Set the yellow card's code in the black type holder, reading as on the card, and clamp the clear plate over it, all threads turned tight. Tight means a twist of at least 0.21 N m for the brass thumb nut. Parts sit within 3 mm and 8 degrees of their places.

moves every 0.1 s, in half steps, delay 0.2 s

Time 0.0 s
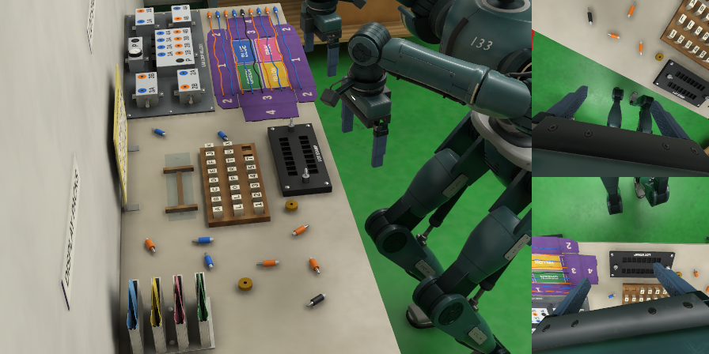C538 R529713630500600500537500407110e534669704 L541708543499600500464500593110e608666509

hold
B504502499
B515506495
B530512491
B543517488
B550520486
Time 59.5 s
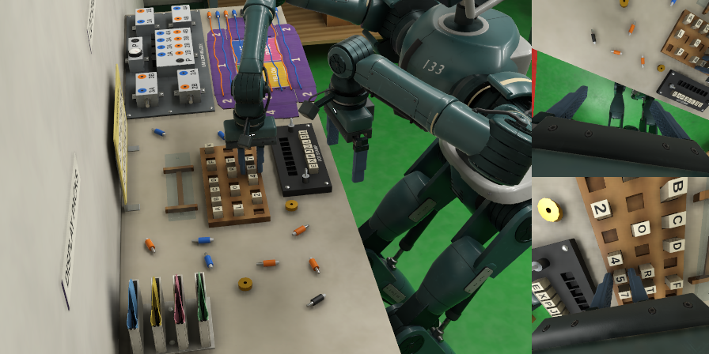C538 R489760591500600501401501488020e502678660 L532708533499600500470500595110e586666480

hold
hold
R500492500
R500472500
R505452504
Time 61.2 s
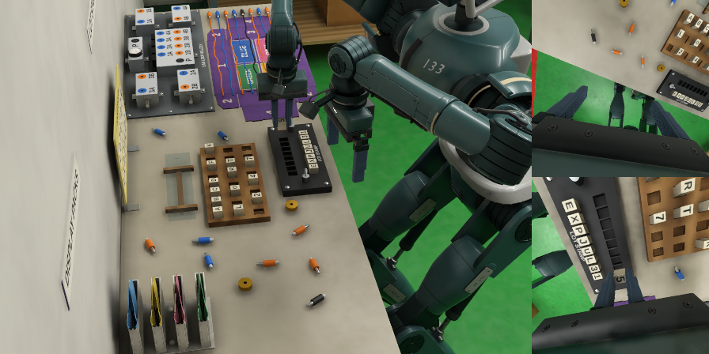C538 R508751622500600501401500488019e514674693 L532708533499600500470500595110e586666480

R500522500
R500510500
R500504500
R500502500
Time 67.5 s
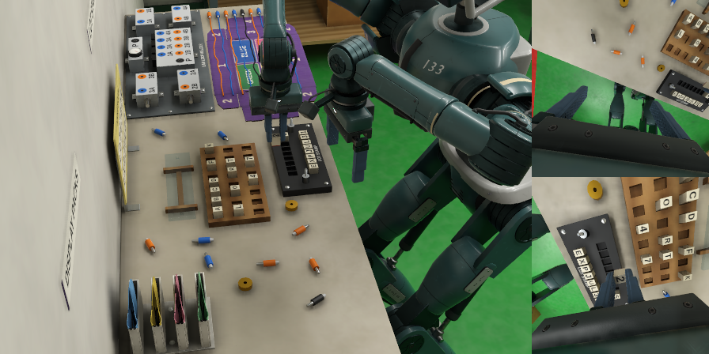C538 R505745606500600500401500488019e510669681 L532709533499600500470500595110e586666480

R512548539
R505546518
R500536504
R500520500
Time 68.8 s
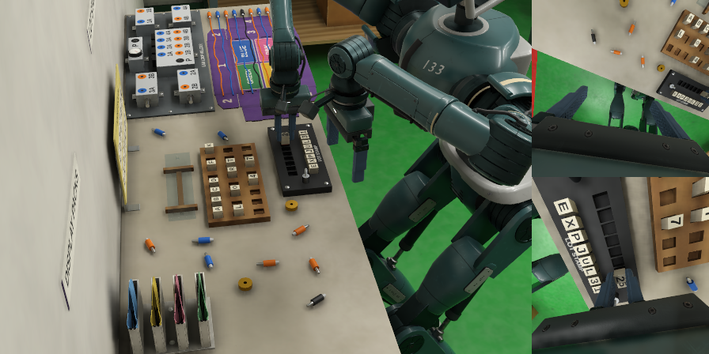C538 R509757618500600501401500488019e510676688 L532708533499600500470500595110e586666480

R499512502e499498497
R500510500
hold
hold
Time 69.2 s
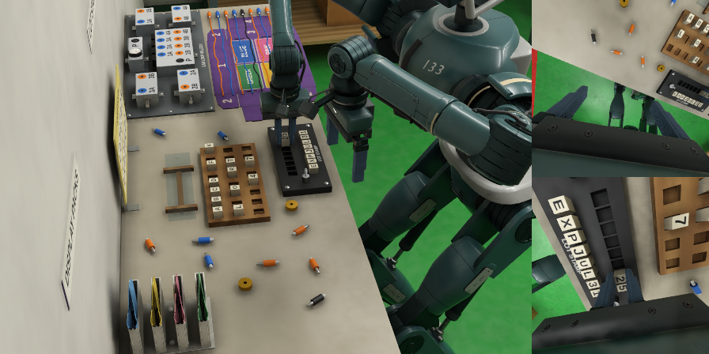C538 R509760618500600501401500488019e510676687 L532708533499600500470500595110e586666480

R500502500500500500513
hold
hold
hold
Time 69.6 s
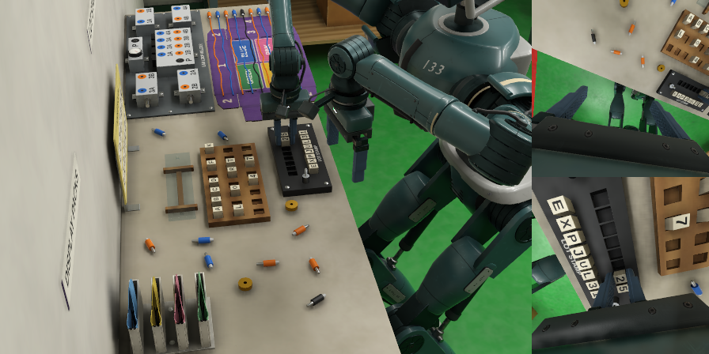C538 R509760618500600501401501488031e510676687 L532708533499600500470500595110e586666480

hold
R500486500
R500468500
R491454487
R476444466
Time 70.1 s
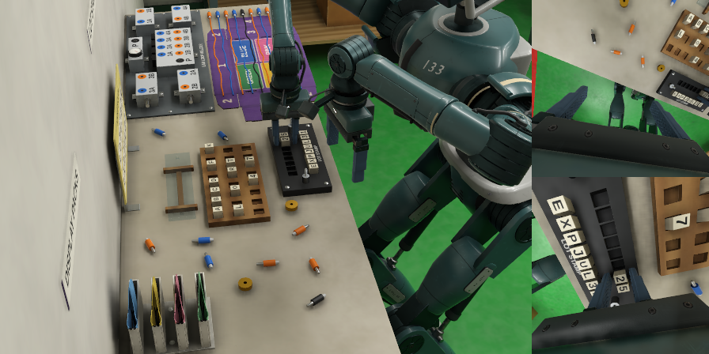C538 R509758618500600501401501488032e511675688 L532708533499600500470500595110e586666480

R460456445
R449482431
R444498424e473498422
R442500418e476502417
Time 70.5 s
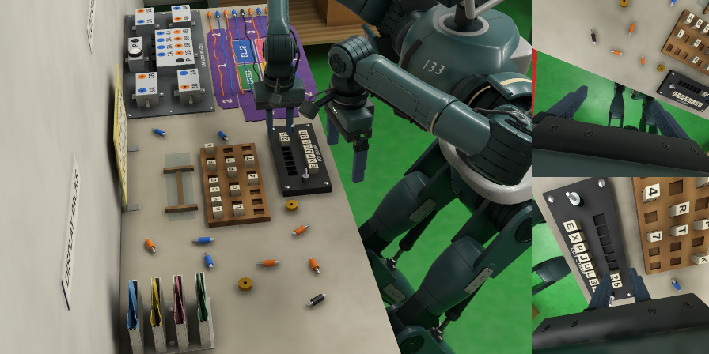C538 R503748609500600501401500488032e508671678 L532708533499600500470500595110e586666480

R442500418e480508417
R441502420
R441500420
R443500421
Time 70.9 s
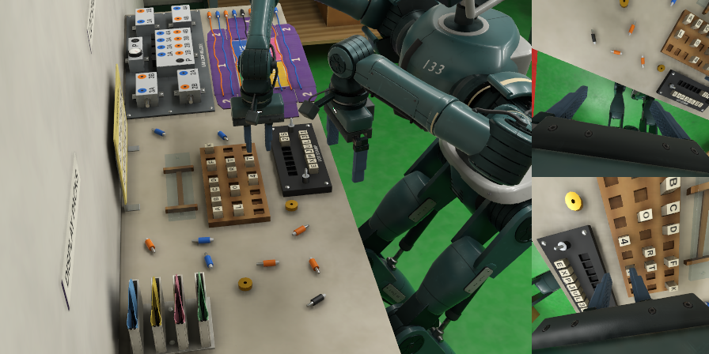C538 R490748592501600501401501488032e503673660 L532709533499600500470500595110e586666480

R443502421
R441502420
R449516431
R461536448
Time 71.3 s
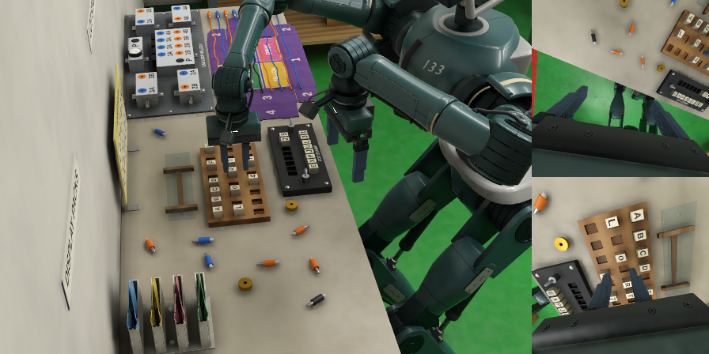C538 R478748574501600501401501488032e503680640 L532708533499600500470500595110e586666480

R476546468
R486546487
R495534497
R499520502
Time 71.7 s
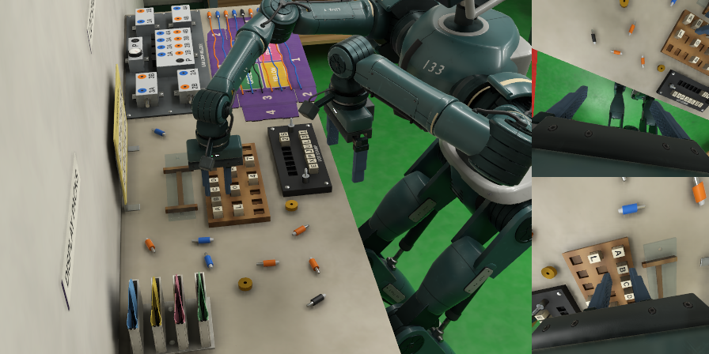C538 R471756564501600501401501488032e504688629 L532708533499600500470500595110e586666480

R499510502
hold
hold
R500500500500500500468
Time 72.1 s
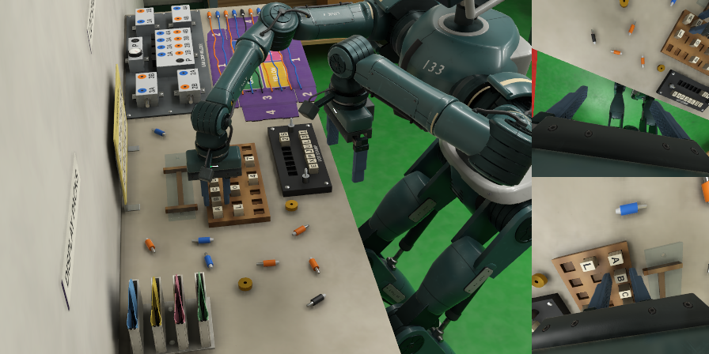C538 R471760564501600501401501488032e504689629 L532708533499600500470500595110e586666480

hold
hold
hold
hold
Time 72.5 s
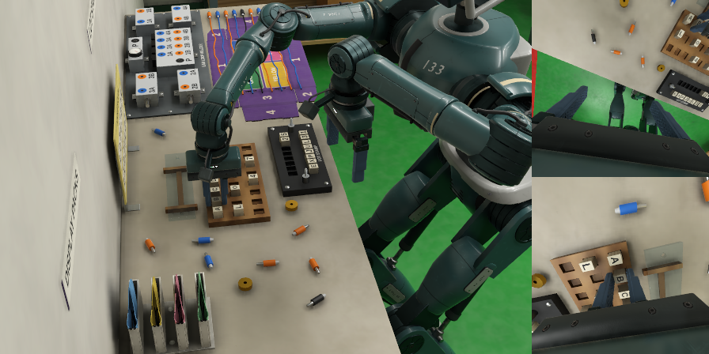C538 R471760564501600501401501488019e504689629 L532708533499600500470500595110e586666480

R502488501
R502470501
R507446508
R517428519
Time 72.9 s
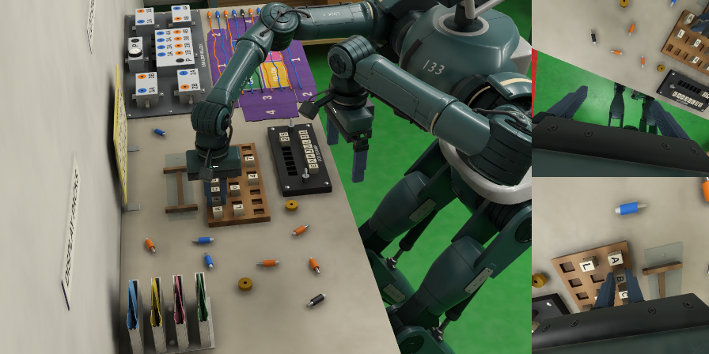C538 R471757564501600501401501488019e504688630 L532708533499600500470500595110e586666480

R534438541e499442557
R548468561
R558490573500500500500
R561498576
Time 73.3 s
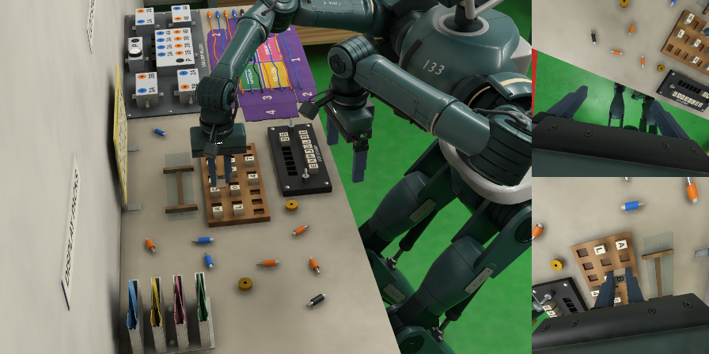C538 R478745572500600501401500488019e503677642 L532708533499600500470500595110e586666480

R561500576
R561500576
R561502576
R561502576e518484578
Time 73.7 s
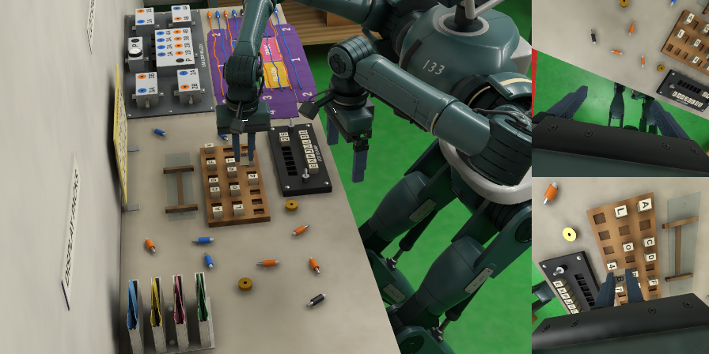C538 R489745587499600500401499488019e504671661 L532708533499600500470500595110e586666480

R563502577e522486578
R561502576501500498500e525492577
R553516566
R540538551
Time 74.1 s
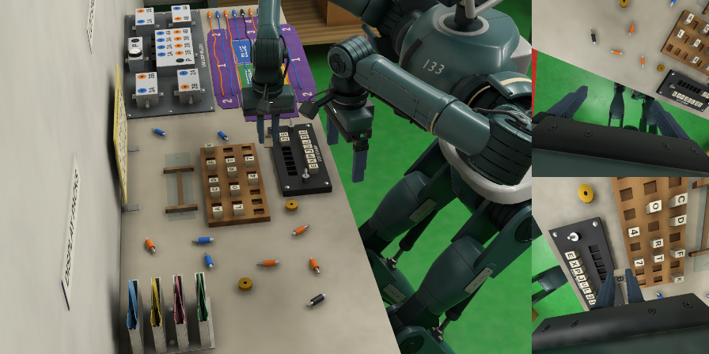C538 R504745606500600500401500488019e509669678 L532708533499600500470500595110e586666480

R524550529
R510546512
R501532503
R498520499
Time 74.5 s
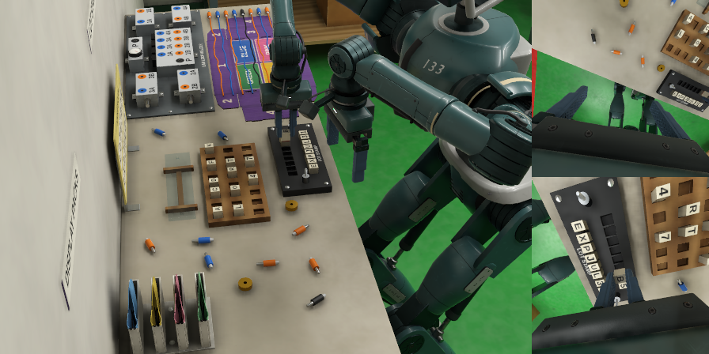C538 R510753613500600501401500488019e509673684 L532708533499600500470500595110e586666480

R498510499
hold
hold
hold
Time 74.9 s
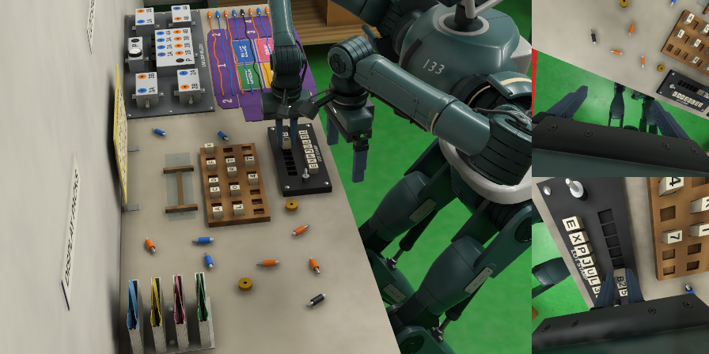C538 R509757613500600501401500488019e509674683 L532708533499600500470500595110e586666480

R500500500
R500502500
R500506500
R502510501
R500510500
R500510500
R500510500
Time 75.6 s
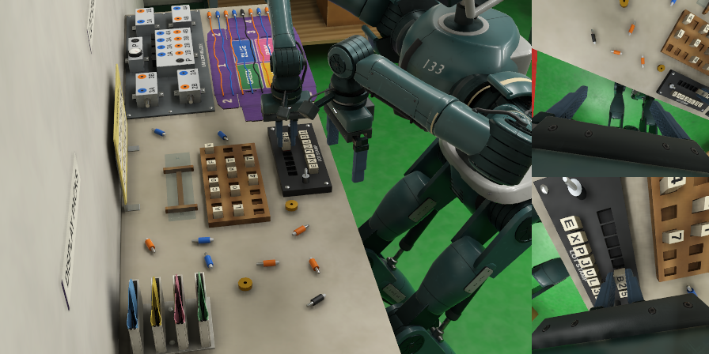C538 R510758613500600501401500488019e508675683 L532708533499600500470500595110e586666480

hold
R500502500
hold
hold
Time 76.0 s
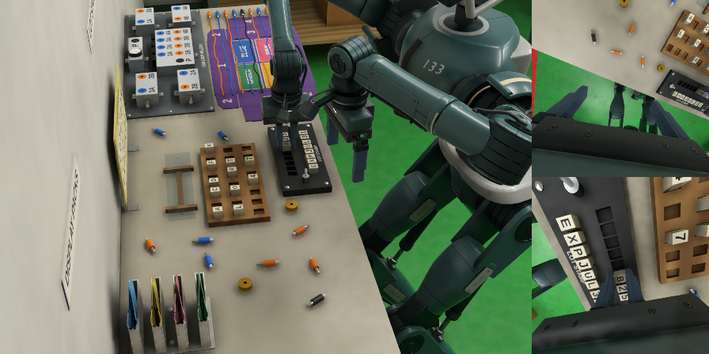C538 R510760613500600501401500488019e508676682 L532708533499600500470500595110e586666480

R500500500500500500513
hold
hold
hold
R500496500
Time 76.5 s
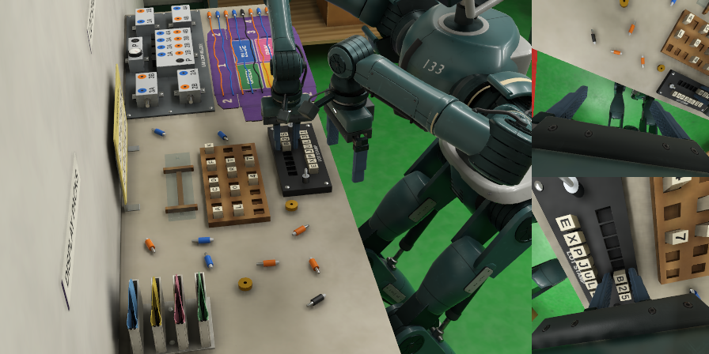C538 R510760613500600501401500488032e508676682 L532708533499600500470500595110e586666480

R500480500
R496460498e511478505
R485448490e511472501
R469450481
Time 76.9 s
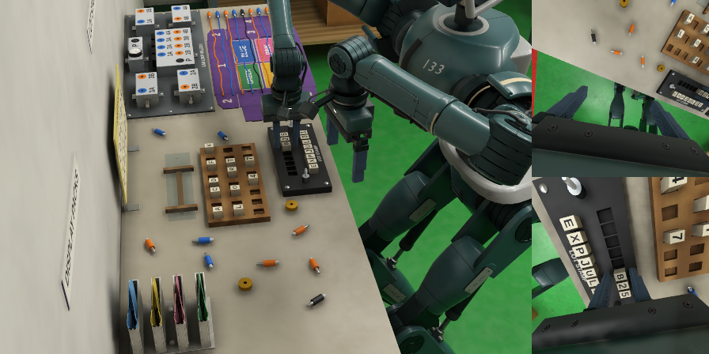C538 R509755613500600501401500488032e509673683 L532708533499600500470500595110e586666480

R452470470
R442490463
R437500460
R439506461
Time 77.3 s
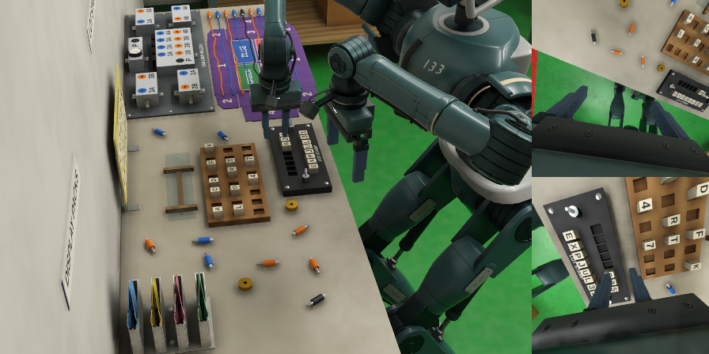C538 R500748607500600501401500488032e508671678 L532708533499600500470500595110e586666480

R450526467
R463544475
R479548488e489518477
R495540497
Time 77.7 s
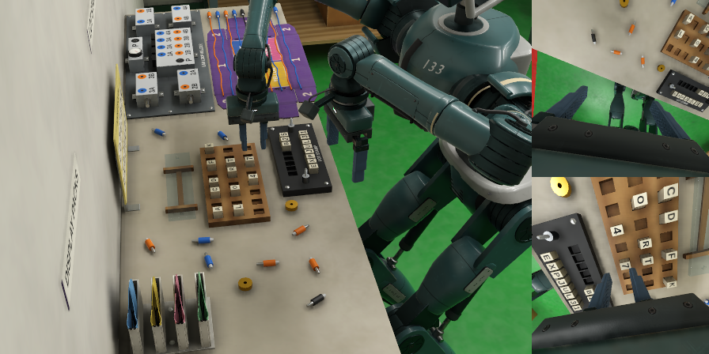C538 R489754600501600501401501488032e504676669 L532708533499600500470500595110e586666480

R500526500
R500514500
hold
hold
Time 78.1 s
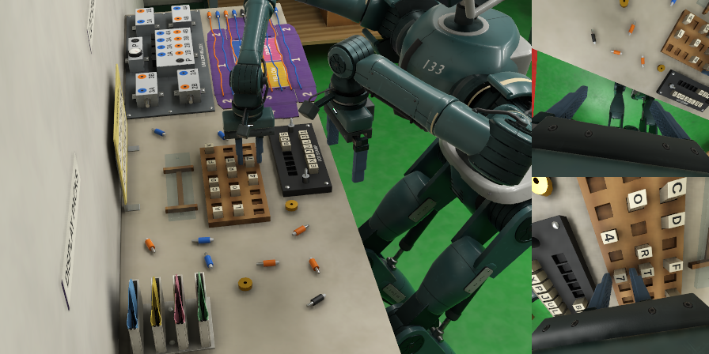C538 R488760599500600501401500488032e503678668 L532708533499600500470500595110e586666480

hold
R500500500500500500468
hold
hold
hold
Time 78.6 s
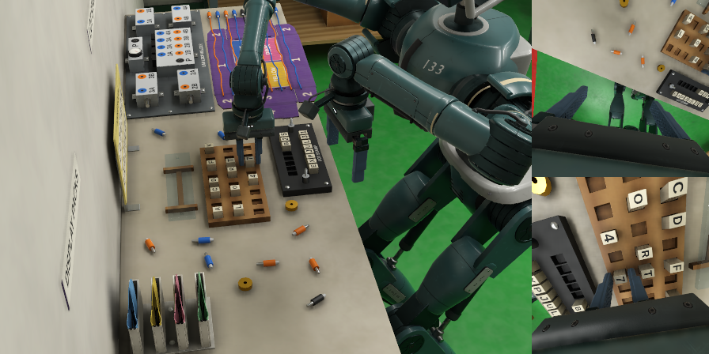C538 R488760599500600501401500488020e503678668 L532708533499600500470500595110e586666480

R500496500
R500480500
R504460502
R511442505
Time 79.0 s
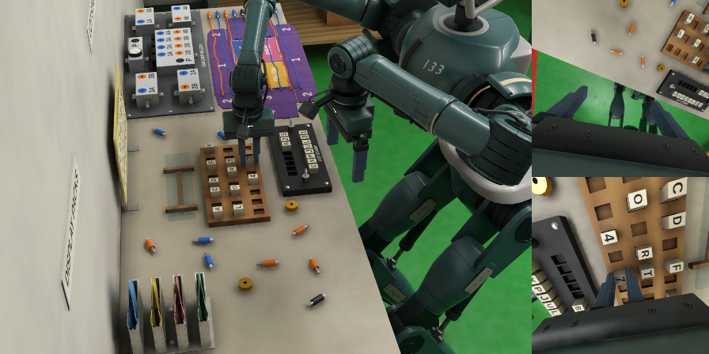C538 R488758599500600501401500488019e503677668 L532708533499600500470500595110e586666480

R523438511
R543452517
R559472524
R569490527e518480531
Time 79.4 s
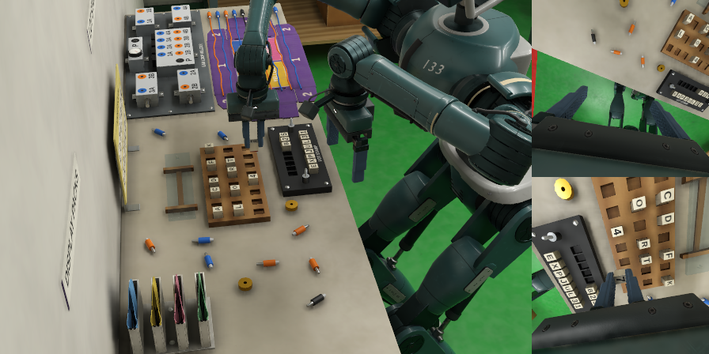C538 R494746602500600501401500488019e506672673 L532708533499600500470500595110e586666480

R569504527e515486525
R558528524e505502518
R540546517e497514507
R520548510e492518498
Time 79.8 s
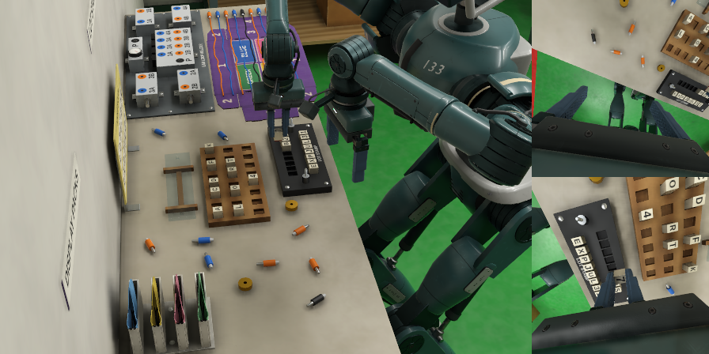C538 R508747608500600501401500488019e509669679 L532708533499600500470500595110e586666480

R505540503e492516494
R501526498
R500514500
hold
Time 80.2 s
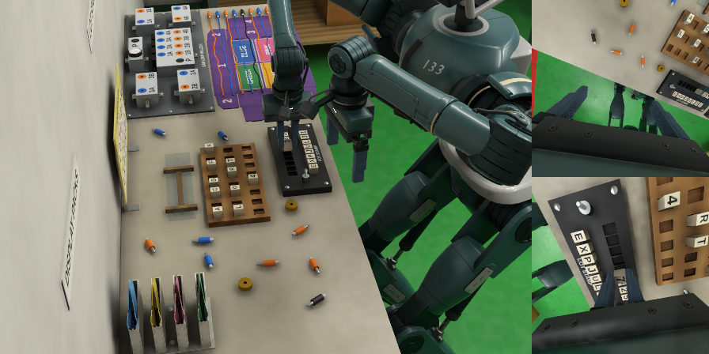C538 R510756609500600501401500488019e507673678 L532709533499600500470500595110e586666480

R500502500
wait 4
R500502500
R500506500
R500510500
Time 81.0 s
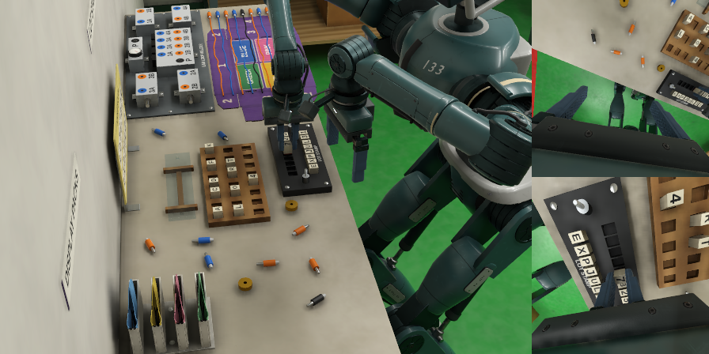C538 R510757609500600501401500488019e507673678 L532708533499600500470500595110e586666480

R500512500
R500512500
R500510500
R500506500
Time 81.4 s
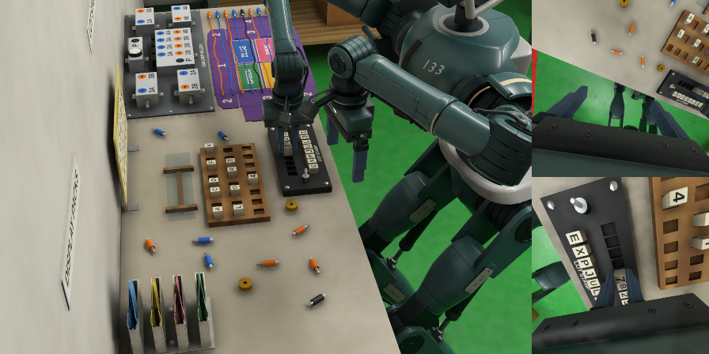C538 R510759609500600501401500488019e507674677 L532708533499600500470500595110e586666480

hold
hold
R500502500500500500513
hold
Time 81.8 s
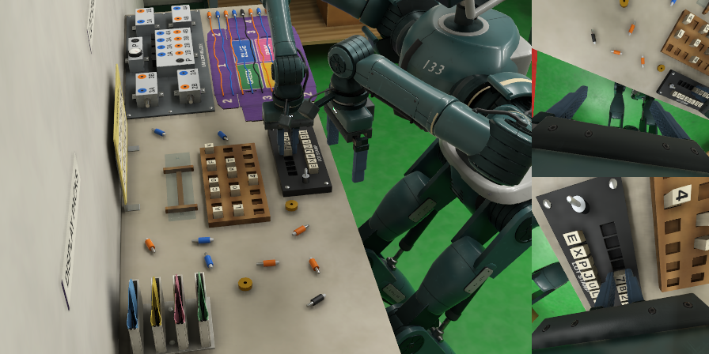C538 R510760609500600501401500488020e506674677 L532708533499600500470500595110e586666480

hold
hold
R500490500
R500470500
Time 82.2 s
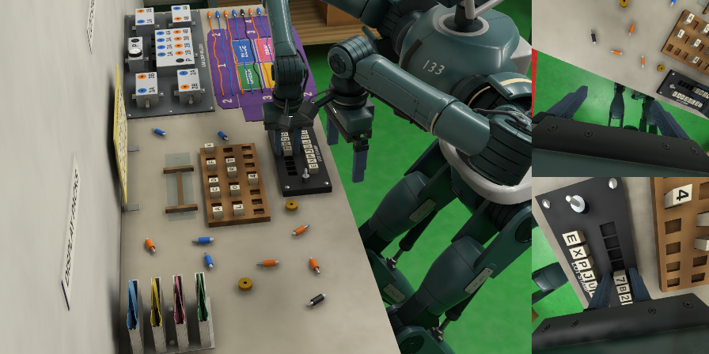C538 R510760609500600501401500488032e506675677 L532708533499600500470500595110e586666480

R492454489
R476444471
R461454452
R450478438e487492440
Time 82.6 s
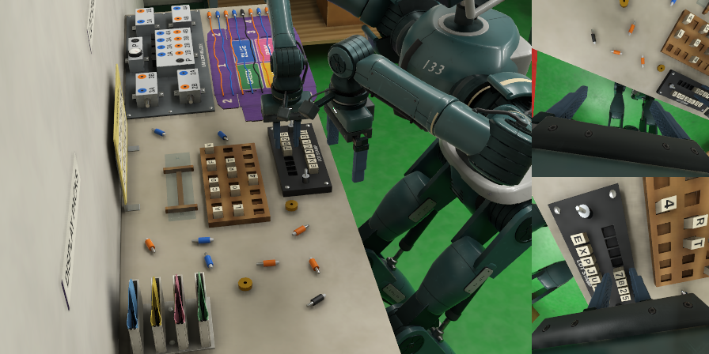C538 R507750604500600501401500488032e507671676 L532708533499600500470500595110e586666480

R446496429e483502430
R442502427e482514427
R447514434e486518433
R458536449
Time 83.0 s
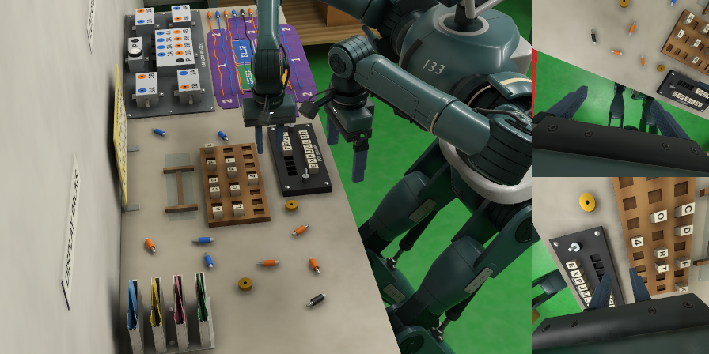C538 R495749589501600501401501488032e504672662 L532708533499600500470500595110e586666480

R474548467
R489546486
R497534496
R499520502
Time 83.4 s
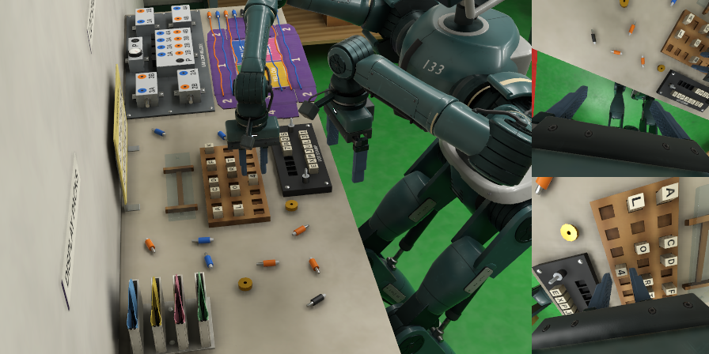C538 R490757583501600501401501488032e502677653 L532708533499600500470500595110e586666480

R499510502
hold
R500502500
hold
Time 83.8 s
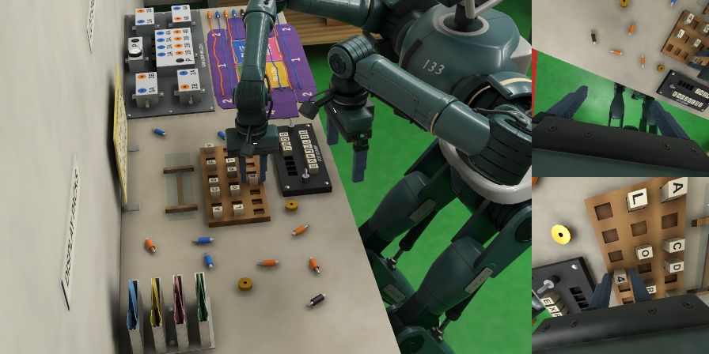C538 R490760583500600501401500488032e501679652 L532708533499600500470500595110e586666480

hold
hold
R500500500500500500468
hold
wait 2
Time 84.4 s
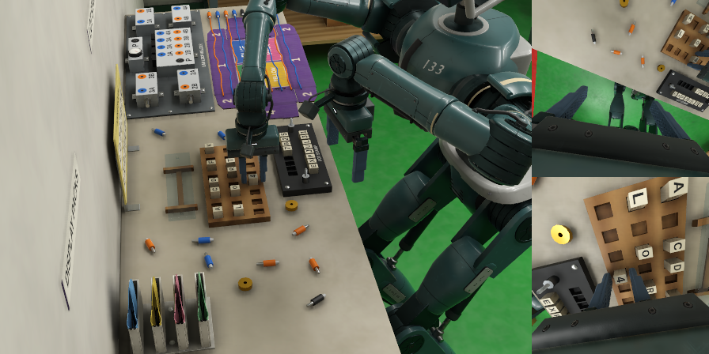C538 R490760583500600501401500488019e501679652 L532708533499600500470500595110e586666480

hold
hold
R500490500
R500470500
R506448505
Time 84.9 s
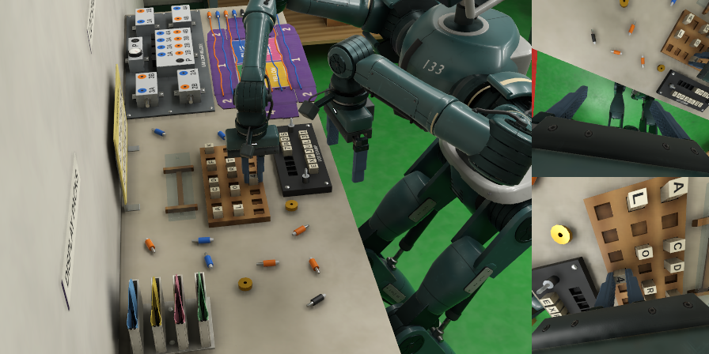C538 R490760583500600501401500488019e502679653 L532708533499600500470500595110e586666480

R516432517
R533438532
R552464550
R561486561
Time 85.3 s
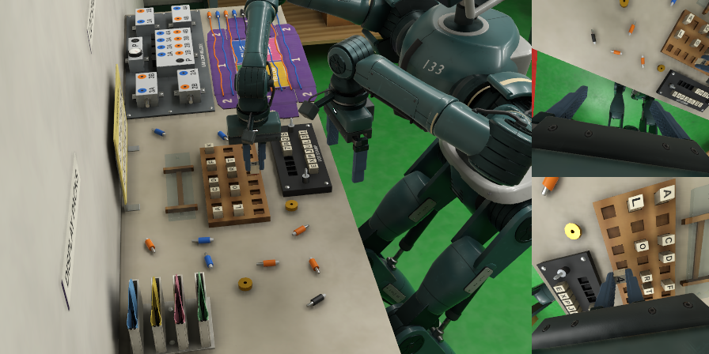C538 R494747587500600501401500488019e504672659 L532708533499600500470500595110e586666480

R563496566e519480562
R558514559
R545538544
R529550527
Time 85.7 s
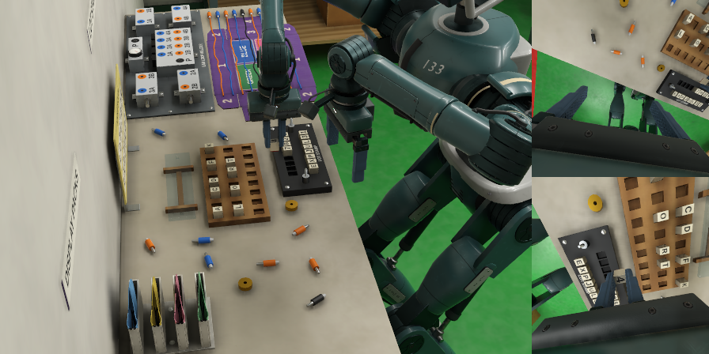C538 R506745599499600500401500488019e507668672 L532708533499600500470500595110e586666480

R512546512
R503534504
R500522500
R500510500
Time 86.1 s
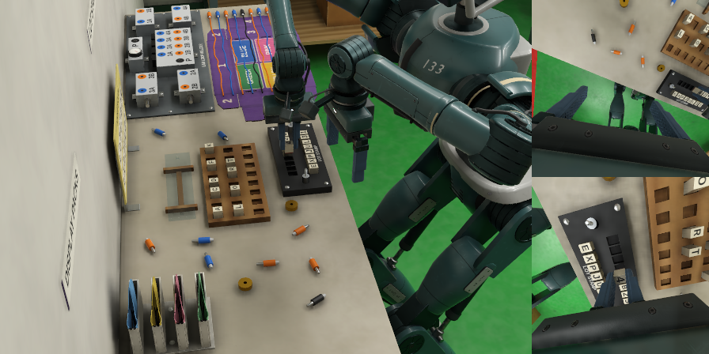C538 R511755604500600501401500488019e506672673 L532708533499600500470500595110e586666480

R500504500
hold
hold
hold
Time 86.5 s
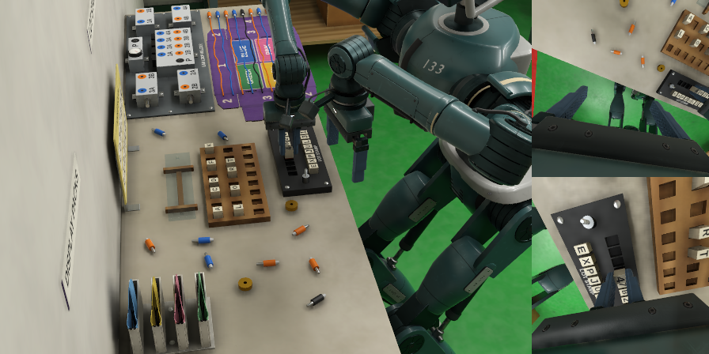C538 R511757604500600501401500488019e506673673 L532708533499600500470500595110e586666480

hold
R500502500
R500506500
R500510500
R500510500
R500510500
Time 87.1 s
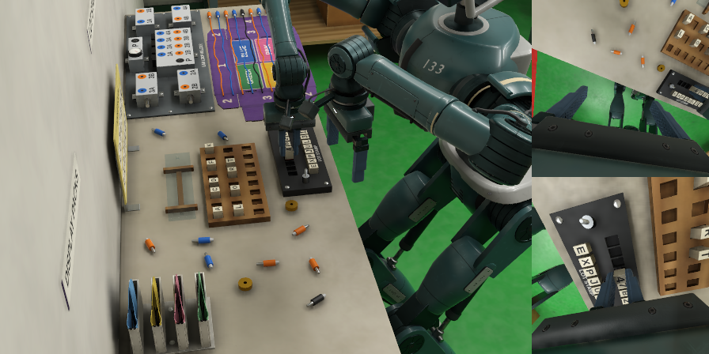C538 R511758604500600501401500488019e505673673 L532708533499600500470500595110e586666480

R500510500
R500508500
hold
hold
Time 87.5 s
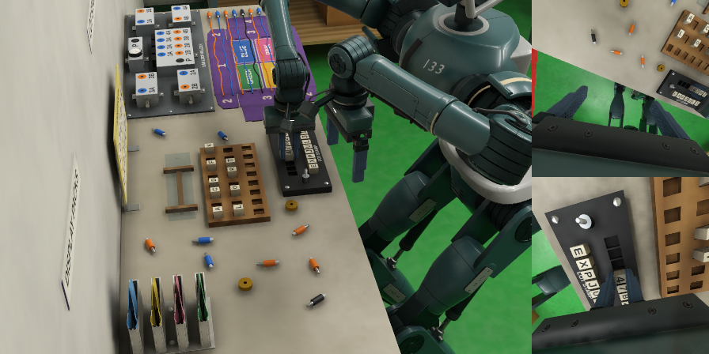C538 R511760604500600501401500488019e505674672 L532708533499600500470500595110e586666480

R500500500500500500513
hold
hold
hold
R500498500
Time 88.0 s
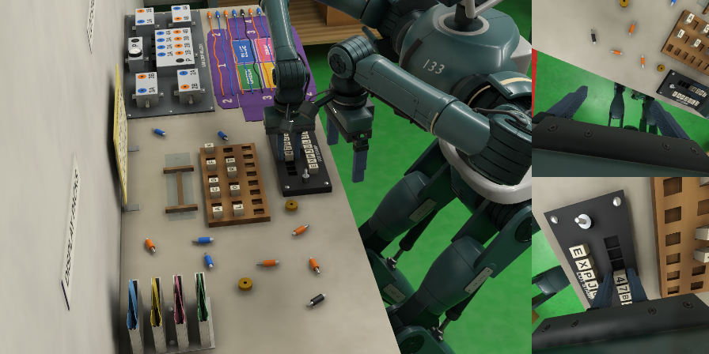C538 R511760604500600501401500488032e505674672 L532708533499600500470500595110e586666480

R500480500
R496462498e510478507
R474448494e512476508
R449446491e509484504
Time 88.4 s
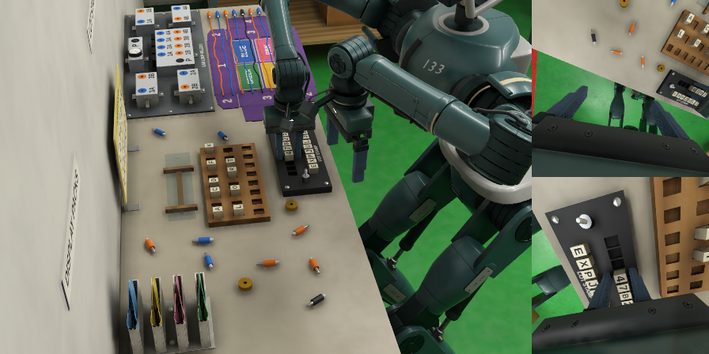C538 R511757604500600501401500488032e506672673 L532708533499600500470500595110e586666480

R424466487e500498496
R409488485e491510482
R403500484e485518475
R405506485e485520471
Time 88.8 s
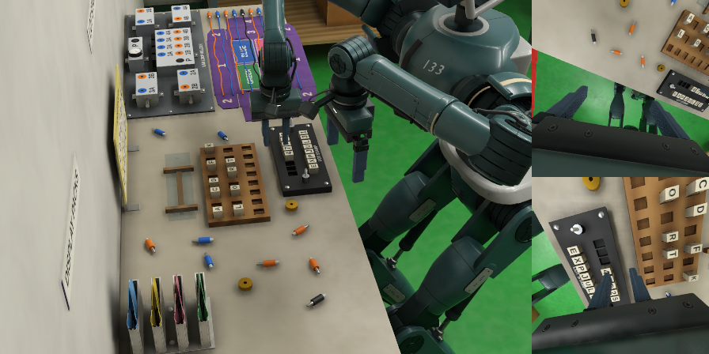C538 R495748601500600501401500488032e506671672 L532708533499600500470500595110e586666480

R421524488
R444544491
R470548494
R490540497
